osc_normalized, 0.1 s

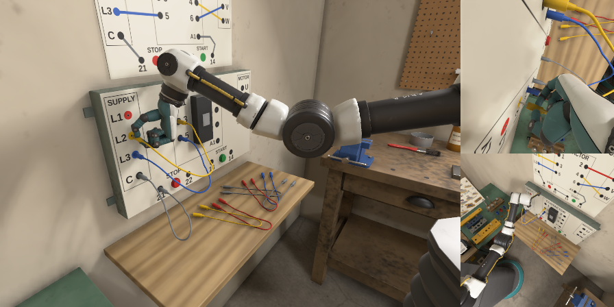R 730 -334 324, 79 43 -43, -28 -38 -88, 1, tips 19 35 107, 19 56 108, 7 45 62, -10 43 56, -22 42 51. Base. Camera 426 229 549, 10 -91 -41, -99 -10 -2

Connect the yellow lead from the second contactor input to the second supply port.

[0.000, 0.000, 0.000, 0.000, 0.000, 0.000, 0.99, 0.000, 0.000, 0.000, 0.000, 0.000, 0.000, 0.000, 0.000, 0.000, 0.000, 0.000, 0.000, 0.000, 0.000, 0.000, 0.000, 0.000, 0.000]
